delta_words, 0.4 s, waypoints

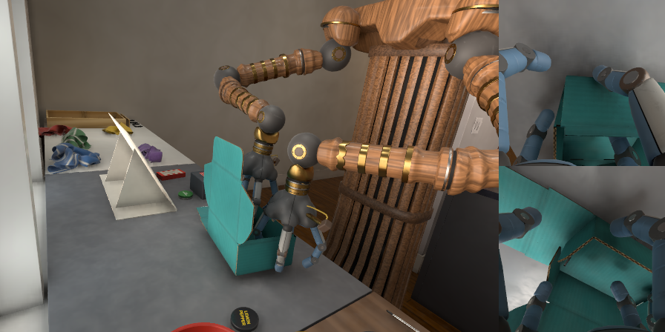R 33 385 827, -15 99 -3, 16 -1 -99, 135, tips 0 -77 179, 60 0 179, 0 77 179, -78 -1 179. L 134 425 637, -5 100 -3, -24 -4 -97, 76, tips 0 33 186, 62 -1 175, 8 -63 175, -44 -2 180. Base. Camera 1323, 3 29 96, 99 -11 0

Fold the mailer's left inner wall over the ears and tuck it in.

R right 1 down 7 near 3 tipnear 1 cw 2 tipleft 3 open 1t500500500i500500500m500500500r501501501 L right 1 up 57 away 1 tipaway 0 open 48t500532491i524501503m493476503r479503497 B500500500
